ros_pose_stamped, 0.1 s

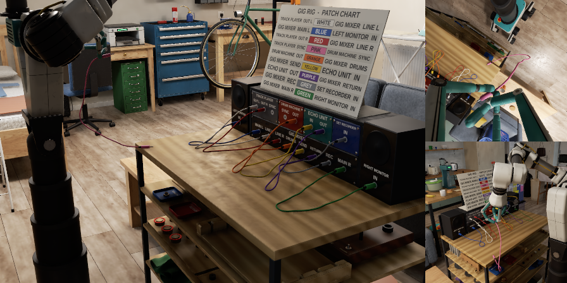R 259 252 308, 30 -12 -95, -3 99 -14, 27, tips 0 -10 174, -37 -22 123, -5 4 172. Base. Camera -212 -1421 569, 45 84 -31, 88 -48 -2
pose: {position: {x: 0.2588, y: 0.2522, z: 0.3077}, orientation: {x: -0.024, y: 0.986, z: -0.065, w: 0.151}}
gripper: {position: 0.0272}
thumb: {thumb_x: 0.0000, thumb_y: -0.0099, thumb_z: 0.1739}
index: {index_x: -0.0375, index_y: -0.0216, index_z: 0.1226}
middle: {middle_x: -0.0054, middle_y: 0.0043, middle_z: 0.1724}
base: {forward: 0.0000, left: 0.0000, turn_left: 0.000}

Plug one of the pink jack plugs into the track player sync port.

pose: {position: {x: 0.2771, y: 0.2383, z: 0.3079}, orientation: {x: -0.037, y: 0.986, z: -0.063, w: 0.152}}
gripper: {position: 0.0242}
thumb: {thumb_x: 0.0000, thumb_y: -0.0081, thumb_z: 0.1731}
index: {index_x: -0.0375, index_y: -0.0214, index_z: 0.1229}
middle: {middle_x: -0.0037, middle_y: 0.0002, middle_z: 0.1706}
base: {forward: 0.0000, left: -0.0001, turn_left: 0.000}
